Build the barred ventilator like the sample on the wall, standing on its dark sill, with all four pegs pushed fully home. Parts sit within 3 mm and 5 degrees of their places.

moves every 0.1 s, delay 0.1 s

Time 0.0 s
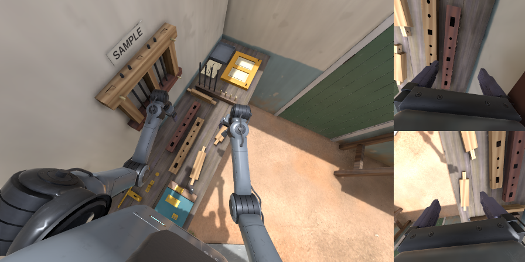C570 R545682317500600500412500548094e542638227 L455696345500600500412500548094e435650257

hold
L504498496501500499500
L511494491503500498500
L521489482506500497500
L531484474508500496500
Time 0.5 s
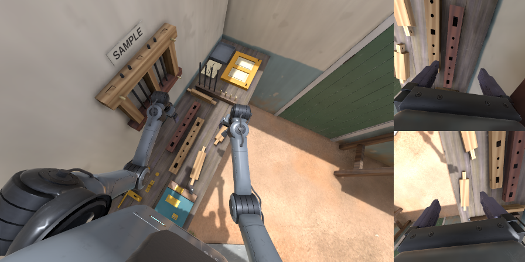C570 R545682317500600500412500548094e542638227 L458694342502600503412500548094e435650254

L536481469510500495500
L538480469510500494500
L537480469510500494500
L537479470510500494500
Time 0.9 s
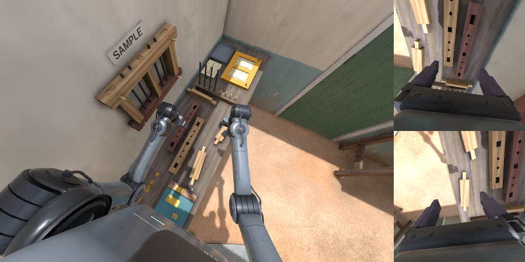C570 R545682317500600500412500548094e542638227 L474685329509598518412500547094e431651241

L531483473508500495500
L523488481506500496500
L513493490504500498500
L505498496
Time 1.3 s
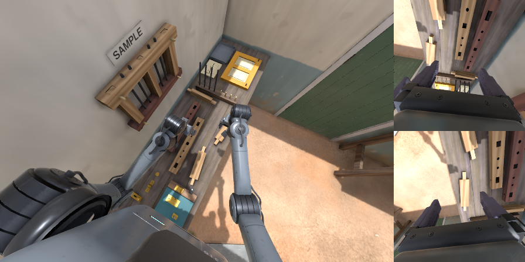C570 R545682317500600500412500548094e542638227 L486679319516594530412500547094e419650238

hold
L500500500
hold
hold
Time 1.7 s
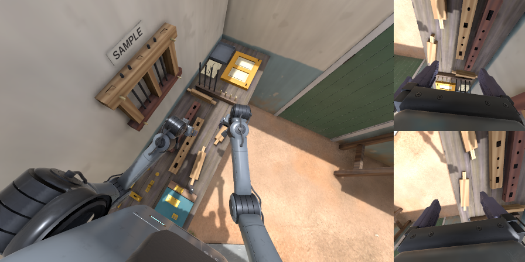C570 R545682317500600500412500548094e542638227 L487678318516594530412499547094e417650239

B500500501
B501498505
B503495514
B506492523
B508489532
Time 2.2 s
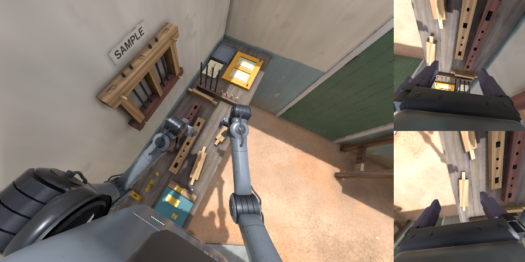C570 R544682318500600500412500547094e542638228 L486678318515594530411499547094e418650238

B510486541
B512483549
B514480556
B515478562
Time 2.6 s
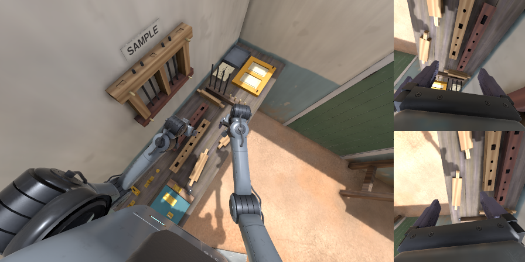C570 R545683320500600500413500549094e541639230 L486679322516594530412500548094e417651243

B517477568
B518476573
B519475576
B520474578
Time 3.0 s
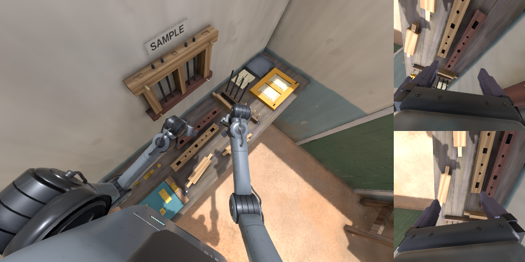C570 R548686318500600500411500545094e547641229 L490682318515594531411500545094e423654236

B520473579
B520473579
B520474579
L500500500500500500500 B519474577
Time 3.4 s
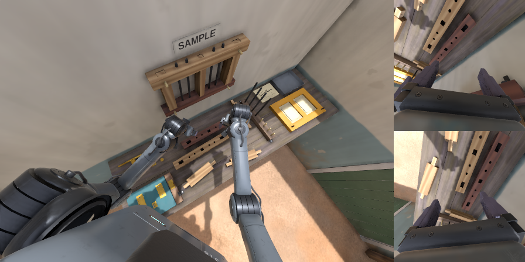C570 R543684319500600500411500545094e543639230 L485680318515594531411500545094e419652237

B518475574
B518477569
B517478564
B514480559
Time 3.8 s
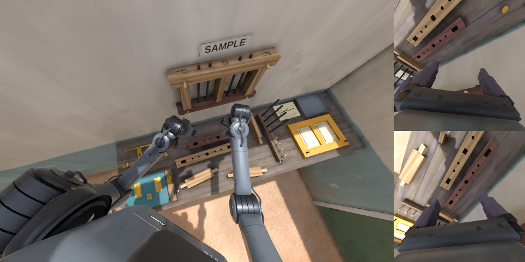C570 R542681319500600500411500546094e542637229 L484677318515594530411500546094e417649237

B512482552
B511485544
B509488536
B506491527
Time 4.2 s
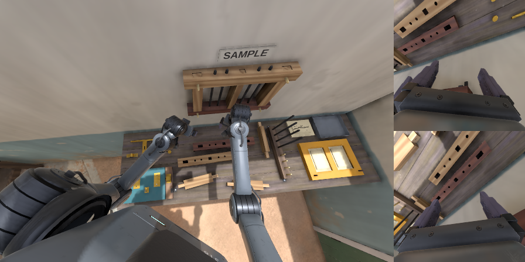C570 R537683317500600500411500546094e536638227 L479679317516594530411500546094e411651236

B504494518
B502497509
hold
hold
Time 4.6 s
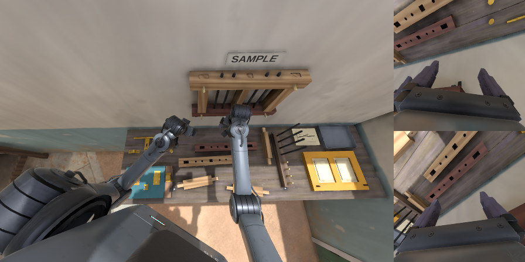C571 R538685312500600500412500547094e537641223 L480681313516594530412500547094e412653232

hold
hold
hold
R500503500 L500503500
R500508500e500508500 L500508500e500508500
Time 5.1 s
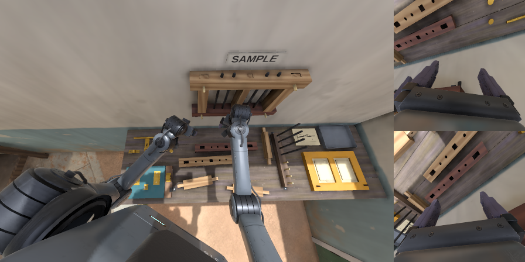C571 R539685312500600500412500547094e536641222 L480681313516594530412500547094e412653232

R500513500e500515500 L500513500e500515500
R500517500e500519500 L500516500e500519501
R500520500e500519500 L500520500e500520500
R500524500e500521500 L500525500e500520498
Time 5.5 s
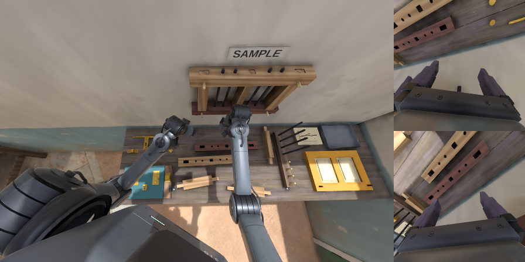C570 R545682315500600500412500548094e542636225 L487678316516594530412500548094e418648237

R500525500e500521500 L500526499e500520498
R500522500e500521500 L500522500e500520500
R500520500e500521500 L500519501e500520501
R500520500e500520500 L500519501e500520500
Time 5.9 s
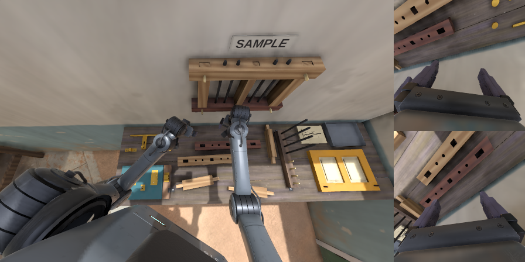C570 R548684314500600500412500548094e545637224 L490680315516594530412500547094e421649235

R500521500e500520500 L500521500e500520500
R500519500e500520500 L500520499e500520500
R500519500e500520500 L500520500e500520500
R500519500e500520500 L500519500e500520500
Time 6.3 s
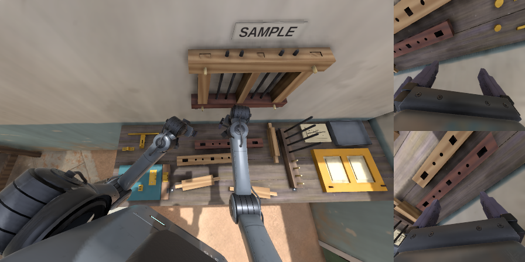C570 R546684317500600500412500548094e542637227 L488680318516594530412500548094e418649238

R500520500e500520500 L500520500e500520500
R500520500e500520500 L500519500e500520500
R500520500e500520500 L500520500e500520500
R500520500e500520500 L500520500e500520500
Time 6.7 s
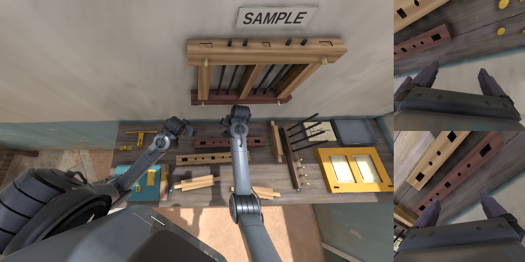C570 R548681314500600500413500548094e544633224 L489677315516594530412500548094e420646236

R500520500e500520500 L500520500e500520500
R500520500e500520500 L500519500e500520500
R500520500e500520500 L500520500e500520500
R500520500e500520500 L500520500e500520500
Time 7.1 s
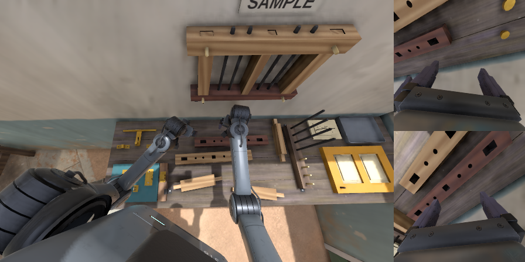C570 R540683316500600500412500547094e537636226 L482679317516594530412500547094e413648236

R500519500e500520500 L500519500e500520500
R500519500e500520500 L500519500e500520500
R500519500e500520500 L500519500e500520501
R500516500e500520500 L500517500e500520501
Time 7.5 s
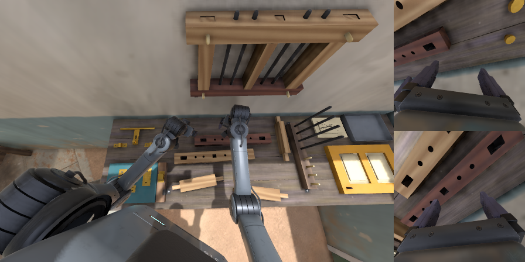C570 R545686317500600500412500547094e542639227 L487682318516594530412500547094e418651237

R500512500e501518501 L500512500e501518502
R500507500e501511501 L500507500e500511501
hold
hold
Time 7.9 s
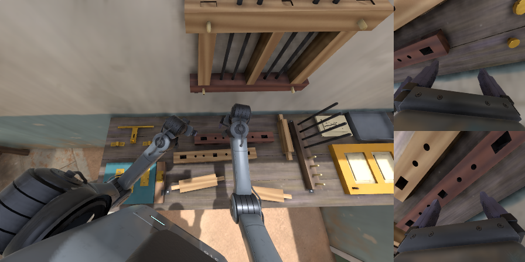C570 R541680318500600500412500548094e539636228 L483676319516594530412500547094e414648239

hold
hold
hold
R505498497501495497500 L505500497502506500500
R510494493502489494500 L510500492505512501500
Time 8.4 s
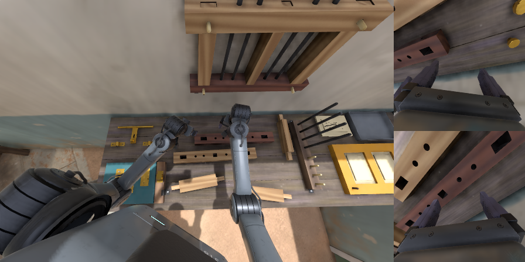C570 R541680317501600500412500547094e539636228 L483676318516594530412499548094e414648239

R517491488503483491500 L515499487508518502500
R521487486504478489500 L518499485510524502500
R522486485504476487500 L520499483511526502500
R523486484504476487500 L522499481511526502500
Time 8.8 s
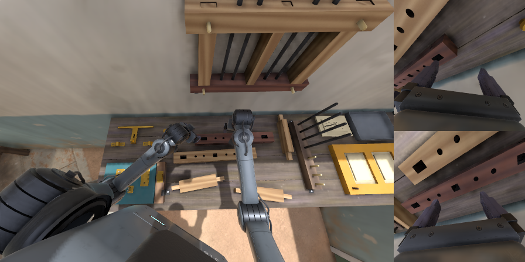C570 R549675312514599508403513520094e546639221 L490676313524590536431489572094e409647239

R522485485505476487500 L521499483511526502500
R522485486505476487500 L521499483511526501500
R521485486504477488500 L521499481510527501500
R521485486504477488500 L521498481510527502500
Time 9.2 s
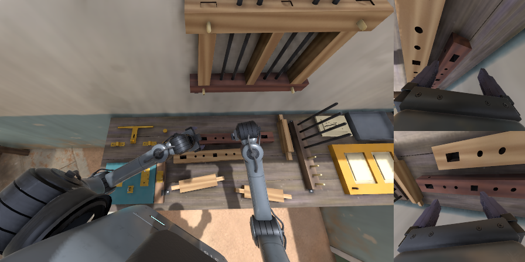C570 R559668306528593523406532486094e558642209 L500675305536585539465473590094e399644245

R521485486504476487500 L522498481511526502500
R521485486504476487500 L521499482511526502500
R520485486505476487500 L520499481511526502500
R520485485505476487500 L521499480512525502500
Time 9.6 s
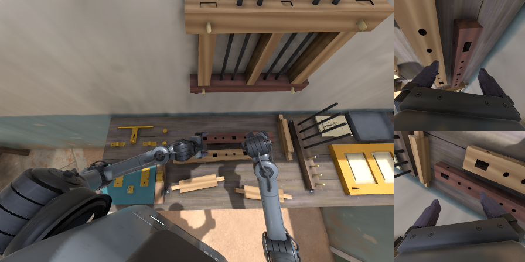C570 R568661299534585541425551457094e567643195 L509675297549580535504457590094e396642253

R520484486504477487500 L520499481513525502500
R519484487504477488500 L518498482513525501500
R518485486505476488500e493502467 L518498481514524501500
R517485485505476487500e495500471 L517498481515523501500
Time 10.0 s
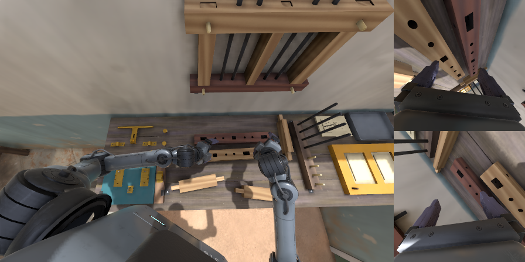C570 R577654293531575559457566439094e570643179 L518674288559575530537441572094e395639265

R519484485504476487500e503495475 L518498482516523501500
R518484486504476487500e515488474 L518498482516524502500
R518485485505476487500e524482471 L518498481515524502500
R518485485505476488500e526479470 L518498480515524501500
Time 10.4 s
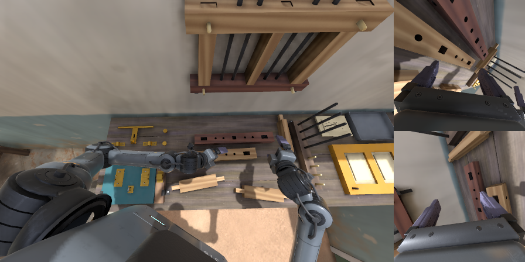C570 R589648286521564574495576435094e577641166 L530674279567570525560429538094e403638273

R517484484504476488500e525476471 L517498480516523501500
R516484485504476487500 L517498481516523501500
R516485485505476487500 L517498481515524501500
R515486485505477488500 L517499481515523501500
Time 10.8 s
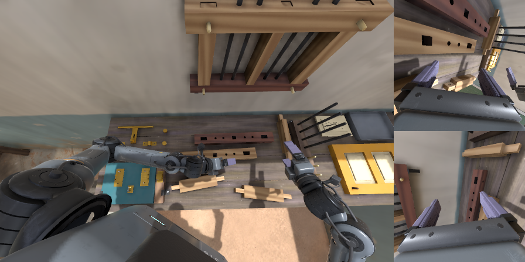C570 R592640280503557582533577446094e583630154 L533672271573566515567426496094e403636280

R512488487504482491500 L518502480516523501500
R509491491502487494500 L520505479517523502500
R505496496501493497500 L521507479518522502500
R502498499 L523509479518521501500
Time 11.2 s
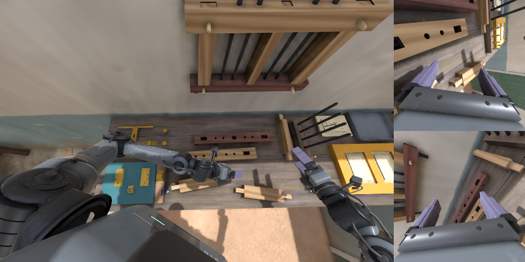C570 R597636275489553584555574460094e589622147 L542673263575565506560434455094e412635285

R499500500500500500500 L523511478518521501500
L524511478518521501500
L525511478519521501500
R501500500 L524512478519521501500
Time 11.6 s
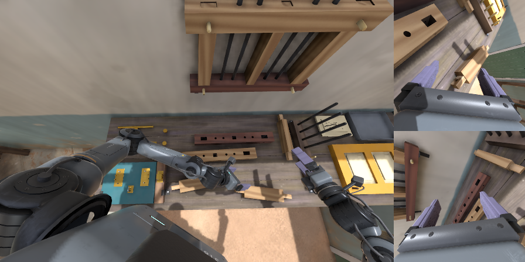C570 R597636275489553584555573461094e589621147 L553678253575566500541453422094e427635288

L523512478518521502500
L523512478518521502500
L524511478519521501500
L523511479518521501500
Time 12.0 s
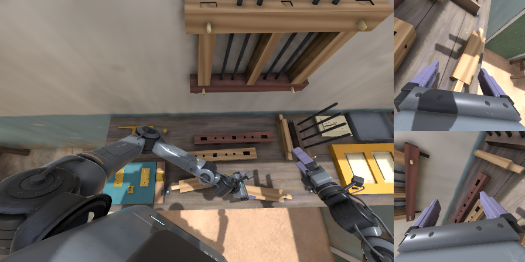C570 R597636275489553584555574461094e589621147 L564684243573568495513480403094e444632290

L518509483514517501500
L513507488510512501500
L506504494505506501500
hold
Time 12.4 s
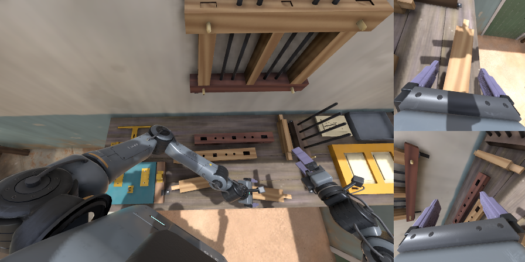C570 R597636274489553584555574461094e589621147 L571687236570571492490499401094e458628289

L499499500500500500500
L500499500
L502501500
L508507499e504503493
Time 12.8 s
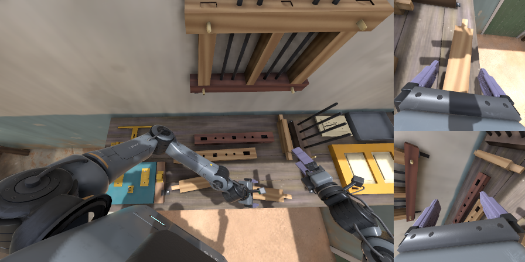C570 R597636274489553584555574461094e589621147 L571687236570571492489500401094e459628288

L514514498
L519519498
R500500500 L520520498500500500460
L516516498500500500460
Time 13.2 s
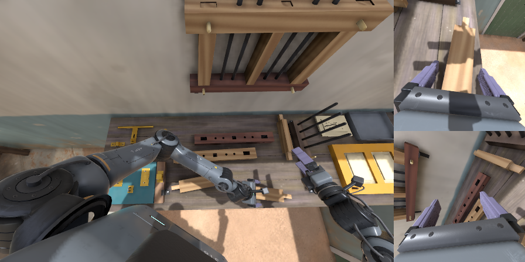C570 R597636274489553584555574461094e589621147 L578694236570571492489500401094e463629284

L510511499500500500460
L505505500
L501501500501500500460
L500500500501500500460
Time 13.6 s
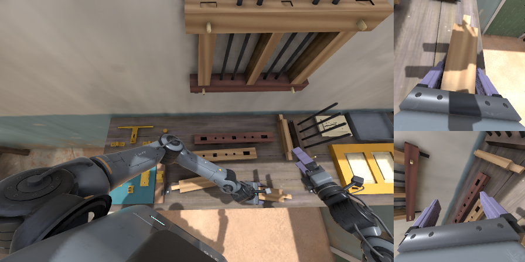C570 R597636274489553584555574461094e589621147 L582698235570571492489500401066e468629279

L499500500500500500490
L500500500500500500490
L500500500500500500490
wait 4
L500493500
